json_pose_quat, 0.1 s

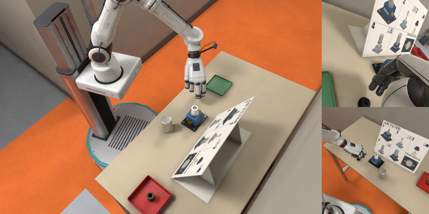R 577 78 53, -2 -1 -100, 41 -91 0, 40, tips 22 36 177, 34 98 179, 8 97 178, -14 57 94, -30 55 85. Base. Camera 809 -790 1103, -29 53 -80, 92 38 -9
{"arm": {"position": [0.577, 0.078, 0.053], "rotation": [0.002, 0.977, 0.212, -0.009], "gripper": 0.040, "thumb": [0.022, 0.036, 0.177], "index": [0.034, 0.098, 0.179], "middle": [0.008, 0.097, 0.178], "ring": [-0.014, 0.057, 0.094], "little": [-0.030, 0.055, 0.085]}, "base": [0.000, 0.000, 0.000]}

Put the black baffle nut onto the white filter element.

{"arm": {"position": [0.577, 0.078, 0.051], "rotation": [0.001, 0.977, 0.212, -0.007], "index": [0.034, 0.097, 0.179], "little": [-0.030, 0.056, 0.084]}}
